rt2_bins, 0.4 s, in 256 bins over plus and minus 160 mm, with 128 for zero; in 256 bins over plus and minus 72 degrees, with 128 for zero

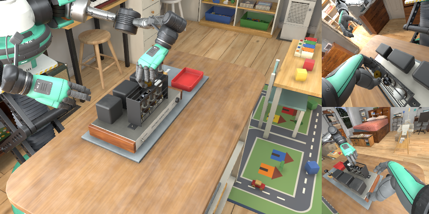R 489 -95 261, -21 68 -70, 96 30 0, 69, tips 15 5 124, 24 89 126, 6 89 125, -10 40 66, -22 39 59. L 551 168 188, -1 0 -100, 23 97 0, 21, tips 15 -28 125, 24 -64 126, 7 -64 125, -10 -41 66, -22 -39 60. Base. Camera 1110 -512 738, -48 64 -60, 81 59 0

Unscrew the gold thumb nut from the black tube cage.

0 128 128 128 128 128 128 72 128 128 128 128 128 128 128 128 128 128 128 128 128 128 128 129 129 128 129 127 211 246 128 124 127 128 130 127 128 130 128 128 128 125 129 128 125 128 128 128
